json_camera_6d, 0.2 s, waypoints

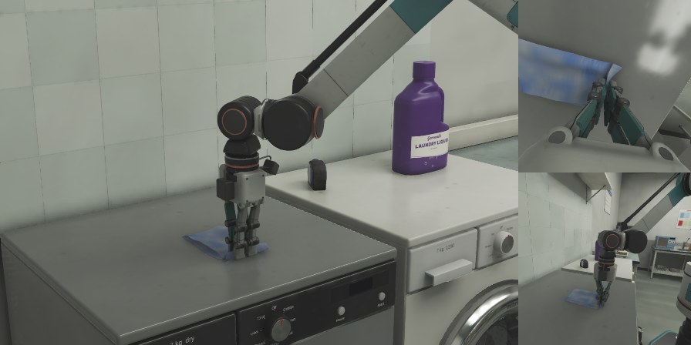R -32 142 1454, 0 96 29, 57 24 -79, 6. Camera 552, -1 -96 -27
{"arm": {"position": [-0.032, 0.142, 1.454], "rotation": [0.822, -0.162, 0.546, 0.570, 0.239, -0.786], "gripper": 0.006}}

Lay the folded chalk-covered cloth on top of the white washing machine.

{"arm": {"position": [-0.034, 0.148, 1.460], "rotation": [0.822, -0.163, 0.546, 0.570, 0.234, -0.788], "gripper": 0.006}}
